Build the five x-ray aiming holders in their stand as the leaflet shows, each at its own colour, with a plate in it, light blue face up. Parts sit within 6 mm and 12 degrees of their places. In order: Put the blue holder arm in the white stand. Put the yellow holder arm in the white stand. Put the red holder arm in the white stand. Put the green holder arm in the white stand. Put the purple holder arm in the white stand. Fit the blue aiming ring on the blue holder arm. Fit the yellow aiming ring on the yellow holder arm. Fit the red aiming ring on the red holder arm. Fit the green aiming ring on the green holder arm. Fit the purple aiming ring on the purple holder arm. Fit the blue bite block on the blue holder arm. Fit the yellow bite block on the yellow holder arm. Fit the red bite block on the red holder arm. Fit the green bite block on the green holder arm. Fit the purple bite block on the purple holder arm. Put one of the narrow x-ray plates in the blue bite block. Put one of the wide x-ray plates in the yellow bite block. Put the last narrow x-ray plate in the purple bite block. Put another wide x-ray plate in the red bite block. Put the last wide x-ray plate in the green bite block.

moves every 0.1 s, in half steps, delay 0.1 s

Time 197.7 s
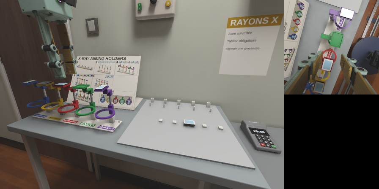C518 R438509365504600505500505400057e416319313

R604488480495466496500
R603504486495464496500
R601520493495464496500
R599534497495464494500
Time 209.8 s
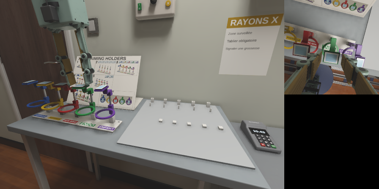C518 R442516365505600503598496481058e421323319

R472424506495500506540
R473426508496500505540
R479442509496500505540
R485460504496500505540
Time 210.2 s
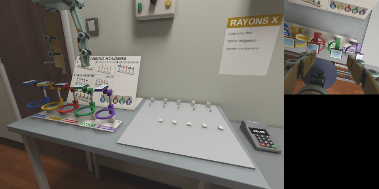C518 R437500367502600501598499481110e414316305

R492482503498500504540
R497494502500500503540
R500500500501500502537
hold
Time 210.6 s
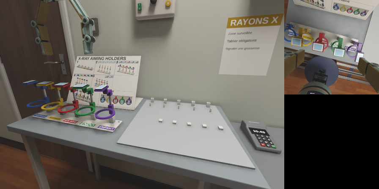C518 R436497367500600500598500481161e413316303

hold
hold
hold
hold
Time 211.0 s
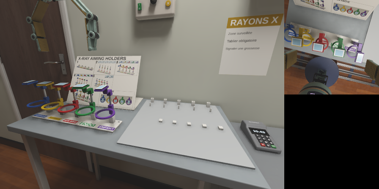C518 R436497367500600501598500481176e413316303

hold
hold
hold
hold
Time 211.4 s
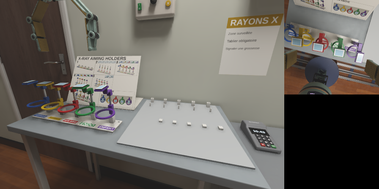C518 R436497367500600501598500481176e413316303

hold
hold
hold
hold
